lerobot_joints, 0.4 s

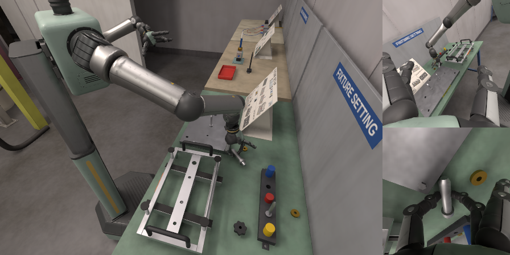R joints 51 57 -72 69 -64 -26 110, 531 -523 22, 9 -22 -97, 96 -24 14, 16, tips 0 -18 144, 23 98 134, 0 15 146, -23 99 132. L joints 39 52 -28 110 -65 47 112, 441 90 429, -23 -96 -14, -87 27 -42, 126, tips 0 76 145, 23 -103 129, 0 -74 147, -23 -103 129. Torso joints 894. Base. Camera -30 -919 772, 43 62 -66, 81 -59 -2
{"right_j1.pos": 51.3, "right_j2.pos": 57.0, "right_j3.pos": -71.6, "right_j4.pos": 69.1, "right_j5.pos": -64.3, "right_j6.pos": -26.3, "right_j7.pos": 109.7, "right_grip.pos": 13, "right_thumb_x.pos": 0.0, "right_thumb_y.pos": -18.3, "right_thumb_z.pos": 144.0, "right_index_x.pos": 23.0, "right_index_y.pos": 97.6, "right_index_z.pos": 133.6, "right_middle_x.pos": 0.0, "right_middle_y.pos": 15.4, "right_middle_z.pos": 145.5, "right_ring_x.pos": -23.0, "right_ring_y.pos": 99.4, "right_ring_z.pos": 131.8, "left_j1.pos": 39.0, "left_j2.pos": 52.0, "left_j3.pos": -27.6, "left_j4.pos": 109.7, "left_j5.pos": -65.1, "left_j6.pos": 46.5, "left_j7.pos": 112.4, "left_grip.pos": 100, "left_thumb_x.pos": 0.0, "left_thumb_y.pos": 75.5, "left_thumb_z.pos": 145.0, "left_index_x.pos": 23.0, "left_index_y.pos": -102.6, "left_index_z.pos": 129.2, "left_middle_x.pos": 0.0, "left_middle_y.pos": -74.1, "left_middle_z.pos": 146.5, "left_ring_x.pos": -23.0, "left_ring_y.pos": -102.6, "left_ring_z.pos": 129.2, "t1.pos": 894.0, "forward.pos": 0.0, "left.pos": 0.0, "turn_left.pos": 0.0}

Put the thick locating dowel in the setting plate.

{"right_j1.pos": 54.5, "right_j2.pos": 58.3, "right_j3.pos": -69.0, "right_j4.pos": 62.6, "right_j5.pos": -70.3, "right_j6.pos": -15.2, "right_j7.pos": 102.7, "right_grip.pos": 0, "right_thumb_x.pos": 0.0, "right_thumb_y.pos": 2.7, "right_thumb_z.pos": 134.0, "right_index_x.pos": 23.0, "right_index_y.pos": 89.5, "right_index_z.pos": 139.9, "right_middle_x.pos": 0.0, "right_middle_y.pos": -15.3, "right_middle_z.pos": 129.8, "right_ring_x.pos": -23.0, "right_ring_y.pos": 89.2, "right_ring_z.pos": 139.6, "left_j1.pos": 38.9, "left_j2.pos": 52.1, "left_j3.pos": -27.5, "left_j4.pos": 109.8, "left_j5.pos": -65.0, "left_j6.pos": 46.6, "left_j7.pos": 112.4, "left_grip.pos": 100, "left_thumb_x.pos": 0.0, "left_thumb_y.pos": 75.8, "left_thumb_z.pos": 144.9, "left_index_x.pos": 23.0, "left_index_y.pos": -102.5, "left_index_z.pos": 129.3, "left_middle_x.pos": 0.0, "left_middle_y.pos": -74.1, "left_middle_z.pos": 146.5, "left_ring_x.pos": -23.0, "left_ring_y.pos": -102.5, "left_ring_z.pos": 129.3, "t1.pos": 894.2, "forward.pos": 0.2, "left.pos": 0.0, "turn_left.pos": 0.0}
